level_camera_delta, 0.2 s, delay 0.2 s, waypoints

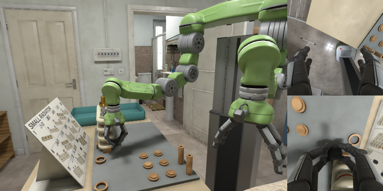R -137 371 715, 0 100 -1, -93 0 -35, 11, tips 19 -14 145, 18 13 145, -18 13 145, -18 -14 145. L 268 248 404, 0 100 0, -64 0 77, 126, tips 18 74 147, 18 -74 147, -18 -74 147, -18 74 147. Base. Camera 458, 0 21 98, 100 2 0

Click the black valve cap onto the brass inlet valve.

R470390510501500501489t499518492i500473486m500474487r500526487 L499500501500500500500 B500500501
